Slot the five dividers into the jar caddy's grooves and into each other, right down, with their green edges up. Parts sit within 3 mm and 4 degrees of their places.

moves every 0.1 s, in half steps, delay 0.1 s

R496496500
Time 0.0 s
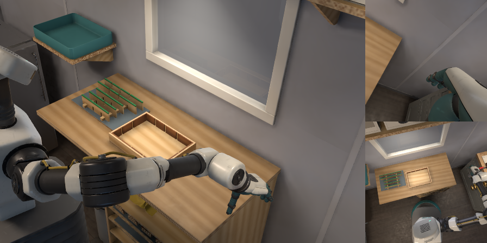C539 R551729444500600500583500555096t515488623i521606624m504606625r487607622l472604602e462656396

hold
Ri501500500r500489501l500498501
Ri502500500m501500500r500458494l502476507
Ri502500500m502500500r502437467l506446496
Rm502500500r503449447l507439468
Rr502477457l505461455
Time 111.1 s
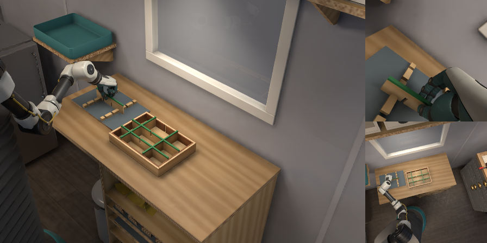C539 R424770635503600503571495571005t515537625i524557625m507556626r490540566l479539560e372736544

Rt500500499i500495500m499499499
Rt501506498i499499499m499497498
Rt501513496i499498498m499494497r500500498l500501498
Rt502519494i498495498m500492497r500500497l501500497
Rt502518494i498493498r500500497l501501497
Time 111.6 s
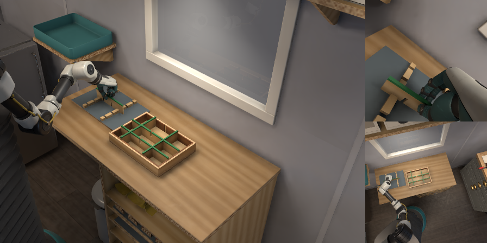C539 R424770635503600503571495571002t515538625i524555625m506555626r490540565l478539559e372736544

R498492499i498492497m499490495r500500497l501501497
R498480499t501516494r500500497
R498464499m499490495r500500497l500500498
R497446501r500500497l500500498
R497436501
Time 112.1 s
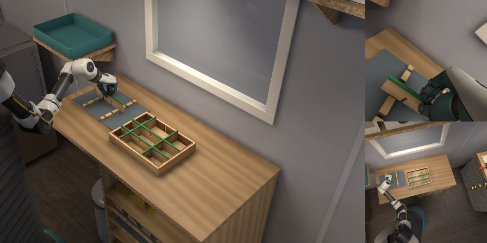C539 R424766634503600503571495571001t515539625i524555625m507555626r490540560l479540555e372736544

R498434499r500501497l500501498
R497442498
R497462498
Rr500501499l500501498
hold
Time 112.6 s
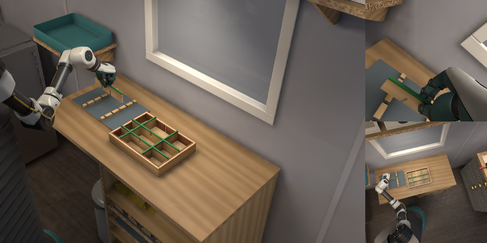C539 R424753635504600503571495571001t515539625i524555625m507555626r490541557l478541552e373734547

hold
R511496486500488500500r499501499
R525496471500476500500
R537498455501466498500
R541498448501462498500
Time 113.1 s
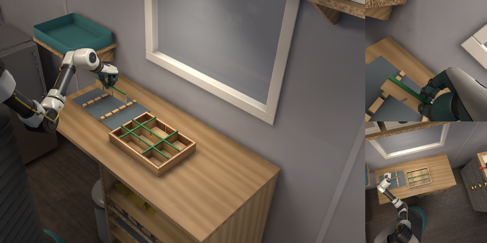C539 R427753631503600503563495578001t515539625i524555625m507555626r490542556l478542551e377735544

R543496444501460498500
R543494444501458498500
R540496445501458498500
R542496443500458500500
R541496441502460501500
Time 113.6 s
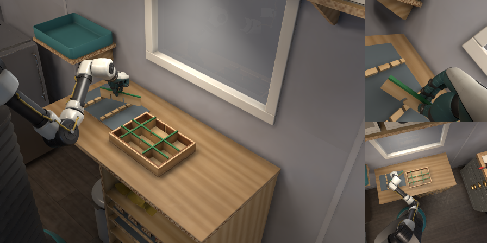C539 R439754617504600505531494595001t515539625i524555625m507555626r490542556l478542551e400732523

R541496441502460501500
R540498438502458501500
R540496438500458500500
R541496436500460500500
R540496438502460501500
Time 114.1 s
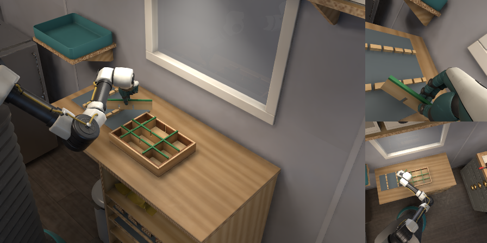C539 R450754602502600506495494600001t515539625i524555625m507555626r490542556l478542551e423713501

R541498436502460501500
R540496435502460501500
R539496432500460500500
R539494432500460500500
R538496430500458500500
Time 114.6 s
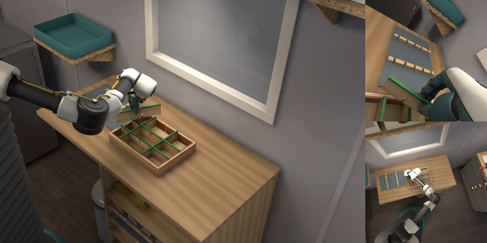C539 R461754585500600507461493592001t515539625i524555625m507555626r490542556l478542551e435688493

R535496430502458501500
R533496431501460503500
R530498436499464502500
R521506450500472500500
R512512465500480500500
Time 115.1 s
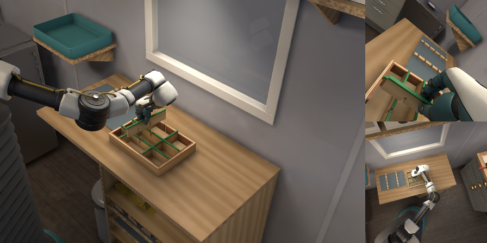C539 R471754568497600508433492574001t515539625i524555625m507555626r490542556l478542551e436685495

R503510480
hold
hold
R496496500498500499500
hold
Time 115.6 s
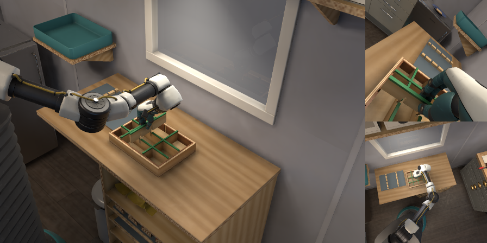C539 R472756565496600508428492569001t515539625i524555625m507555626r490542556l478542551e435689497

hold
R496498500
R495500501501500498500i499494498r500501500
R495504501
R496508500
R496512500
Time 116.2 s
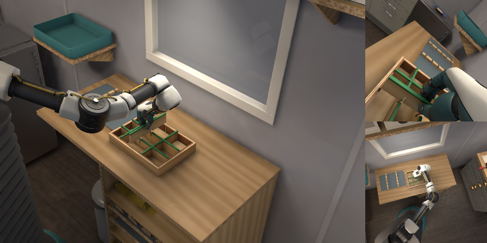C539 R472757565497600508428492569001t515539625i524555625m507555626r490543556l478542551e435689497

R497512501
R497508501
hold
hold
hold
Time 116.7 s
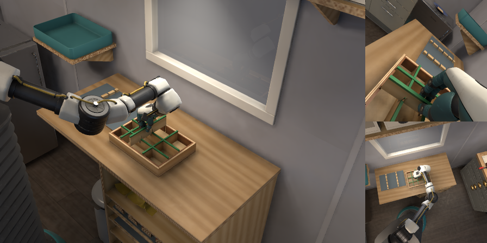C539 R472760565497600508428492569001t515539625i524555625m507555626r490543556l478542551e434692498

hold
hold
R495494497
hold
R496494500
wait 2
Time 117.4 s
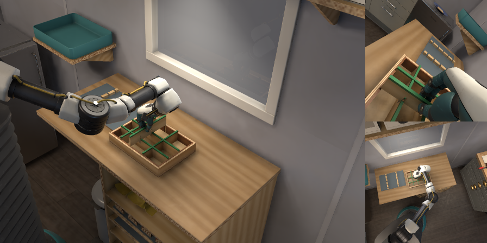C539 R472760565497600508428492569001t515539625i524555625m507555626r490543556l478542551e435692497

Rt500516494
hold
R498498499499498502500
R498504499
R497510501
R496508500500500500500
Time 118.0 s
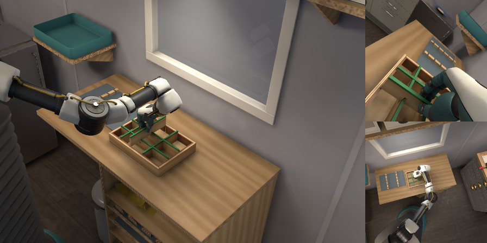C539 R472761565496600507427492568001t515539625i524555625m507555626r490543556l478542551e434693499

R496502500
hold
hold
R497504498
R497514498
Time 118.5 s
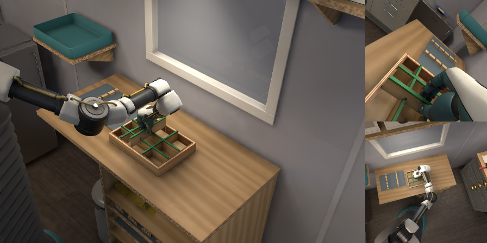C539 R472762565496600507427492568001t515539625i524555625m507555626r490543556l478542551e434695500

R497520498
R497520501
R497522501
R496520500
R496514500
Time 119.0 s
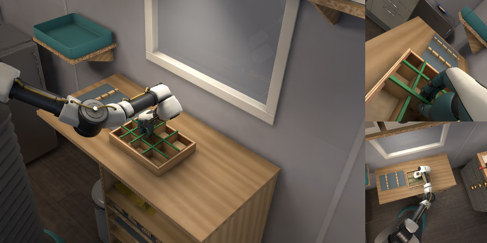C539 R472768565495600507428492568001t515539625i524555625m507555626r490543556l478542551e432699503

R497508498
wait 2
Rt500512496i499495498m499493497
Rt500504499i500498499m499497499
Rt500499500i500501500m500501500
Rt500497500i500503500m500503500
Rt500495500i500505500m501505500
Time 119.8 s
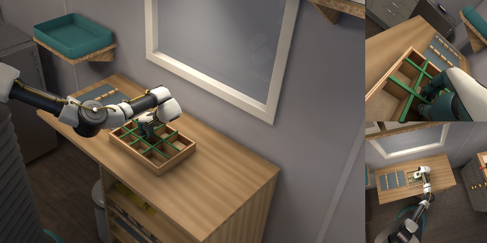C539 R472770565496600507427492568003t515538625i524556625m507555626r490543556l478542551e431701504

Rt500493499i500507500m500508499r500498503l500498504
Rt500495499i500504500m499505499r500498506l500499503
Rt500498500m499502500r500499504l501498506
Rr500500502l501500503
Rm500499500r500500502l500500503
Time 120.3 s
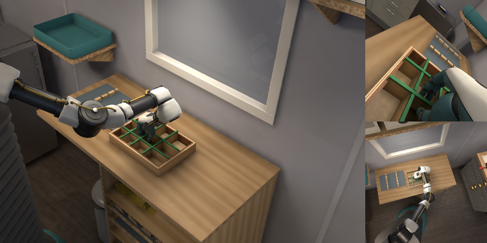C539 R472770565496600507427492568016t515531624i524562625m507563625r490541561l478540554e431701504

R496490500l500500502
R497470501r500500502
R496446500t500495500i499505500m500506500r500500502
R483424501500498500500t500483500i499517500m500518500r500500502l501500501
R462416505500494500500t500479500i500521500m500521500r500500502
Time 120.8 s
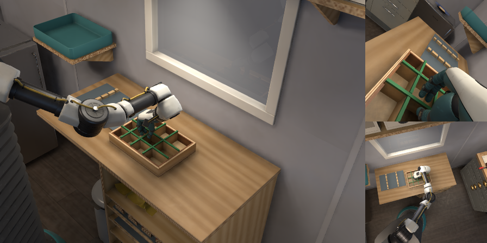C539 R472765565496600507427492568018t515531625i524563625m507563625r490541563l478540558e433697501

R430432511500488500500i500516500l500500501
R402456518500482500500r500499501
R387476520499478502500r500499501
R386480522499478502500
R387482520500478500500
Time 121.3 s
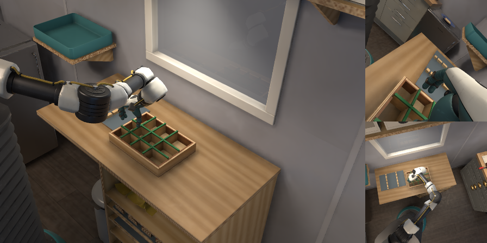C539 R454752568495600506420493559059t515510625i524584625m507584625r490540566l478540559e438674492

R388482518498478499500
R388482518498478499500
R390480520500478500500
R390482520500478500500
R389482521500478500500
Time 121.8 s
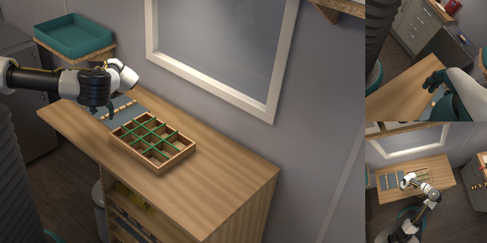C539 R426748573495600503410494543060t515509625i524584625m507584625r490540566l478540559e439666494

R390482522500478500500
R389482524498478499500
R397484524498480499500
R408486521498482499500
R425488515498486499500
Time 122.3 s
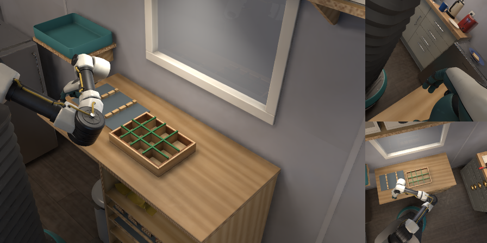C539 R398744578495600502403495525060t515509625i524584625m507584625r490540566l478540559e428705497

R444490511500490500500
R469494505500494500500
hold
hold
hold
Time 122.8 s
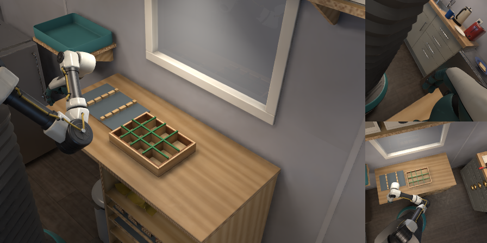C539 R387742581496600501401496517060t515509625i524584625m507584625r490540566l478540559e416721505

hold
hold
hold
R496500502
hold
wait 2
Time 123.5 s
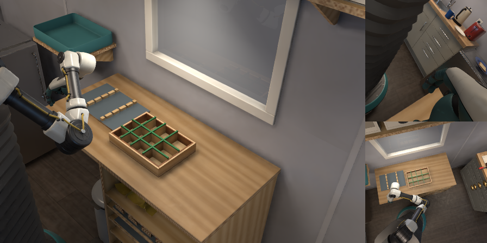C539 R387743581496600501402496517060t515509625i524584625m507584625r490540566l478540559e416722505

hold
hold
hold
hold
hold
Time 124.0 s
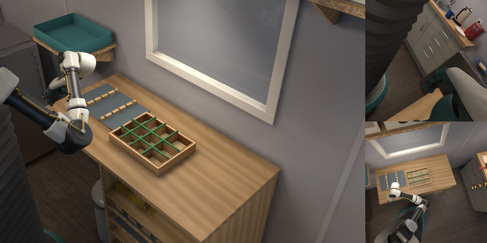C539 R387743581496600501402496517060t515509625i524584625m507584625r490540566l478540559e416722505

hold
hold
hold
hold
hold
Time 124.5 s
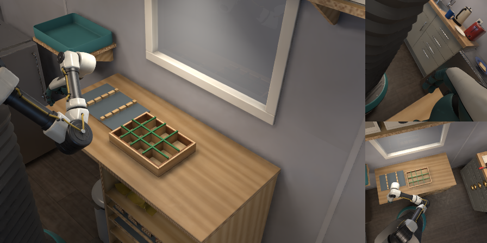C539 R387743581496600501402496517060t515509625i524584625m507584625r490540566l478540559e416722505

done
